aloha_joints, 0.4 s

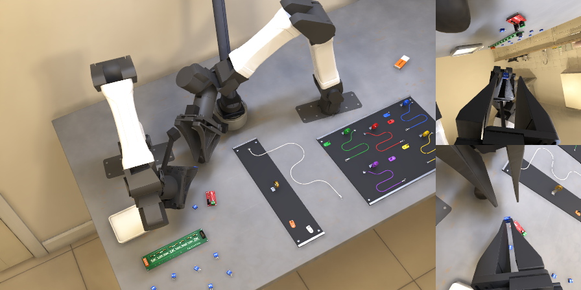R joints 0 -2 128 72 50 29, 207 -174 104, -24 65 -72, 64 67 38, 8. L joints 93 17 114 -4 145 4, 176 -140 99, 79 -50 -35, 61 66 44, 33. Camera 849 -293 1136, -55 16 -82, 31 95 -2
[1.619, 0.300, 1.993, -0.070, 2.526, 0.066, 0.44, -0.003, -0.033, 2.239, 1.261, 0.869, 0.499, 0.11]

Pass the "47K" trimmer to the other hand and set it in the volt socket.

[1.586, 0.340, 1.821, 0.130, 2.465, 0.157, 0.30, -0.003, -0.033, 2.238, 1.262, 0.868, 0.498, 0.06]
